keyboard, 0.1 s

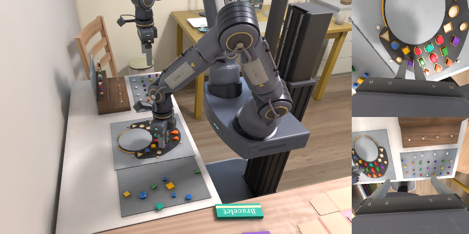R -117 463 1013, 0 100 0, -26 0 97, 110. L -44 666 720, 0 100 0, 34 0 94, 20. Camera 1497, 0 61 79, 100 0 0

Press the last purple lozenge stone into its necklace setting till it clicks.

L> r1
